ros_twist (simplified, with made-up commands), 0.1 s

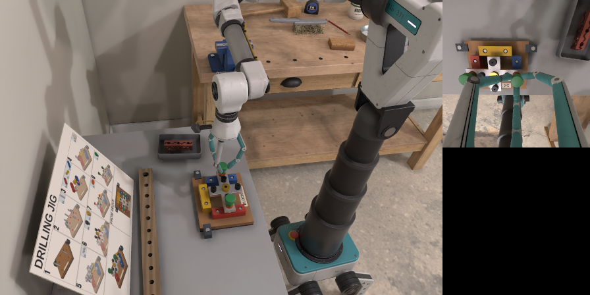R 426 -64 104, 0 0 -100, -55 -83 0, 24, tips 0 -16 199, 17 9 199, -16 10 199. Camera 660 639 944, -21 -67 -72, -97 25 5

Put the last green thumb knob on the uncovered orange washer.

twist: {linear: {x: 0.000, y: 0.000, z: 0.000}, angular: {x: 0.01, y: -0.02, z: -2.21}}
gripper: {position: 0.008}
thumb: {thumb_x: 0.000, thumb_y: 0.000, thumb_z: 0.000}
index: {index_x: -0.009, index_y: -0.001, index_z: -0.010}
middle: {middle_x: 0.003, middle_y: -0.006, middle_z: -0.010}
